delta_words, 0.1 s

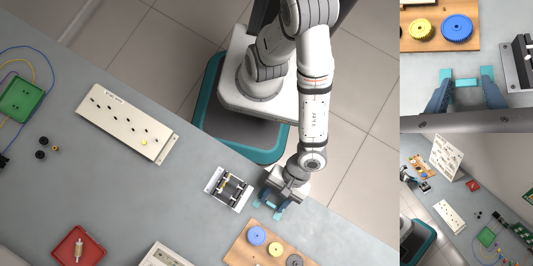R 208 1144 36, -32 79 -52, -85 0 53, 46. Camera 1169, 0 98 21, 100 0 0

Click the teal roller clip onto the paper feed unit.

R right 0 tipaway 0 close 40
